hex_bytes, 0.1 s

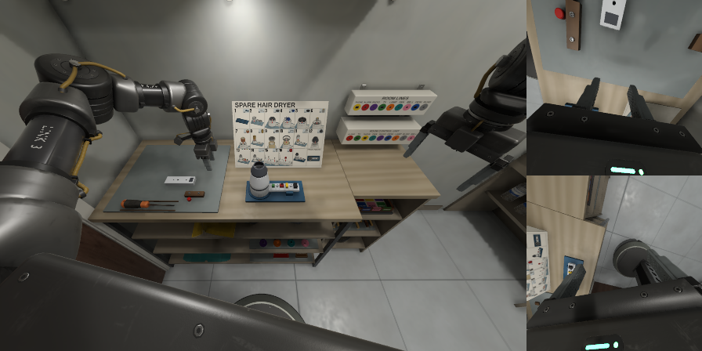R 396 300 281, 0 100 0, 52 0 -86, 110. L -222 534 529, 0 100 0, 0 0 100, 50. Base. Camera 641, 0 76 65, 100 0 0

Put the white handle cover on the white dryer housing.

80080080080080080000092B7C882E8008008008B6800800800
